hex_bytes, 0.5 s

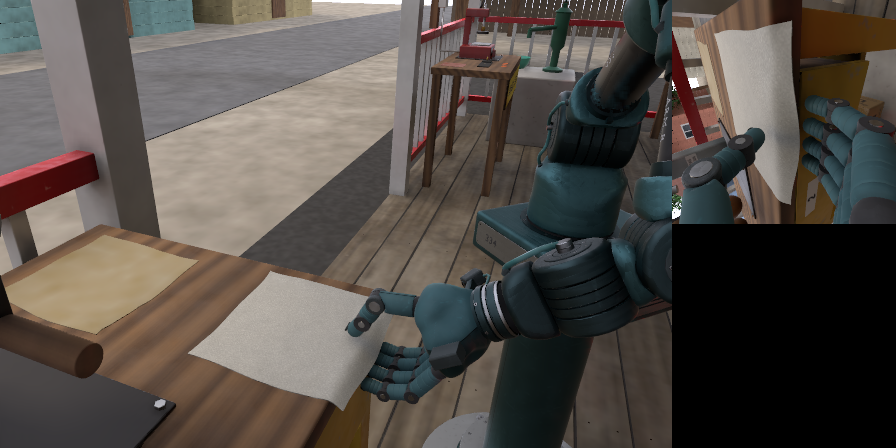R 49 397 474, -77 56 31, 52 83 -21, 37, tips 0 -29 144, 35 27 146, 12 26 146, -12 27 146, -35 27 146. Camera 1215, 1 44 90, 100 -1 0

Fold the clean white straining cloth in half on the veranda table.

7FC7F7810836800801B4E800800800800800800800800800800800800800800800
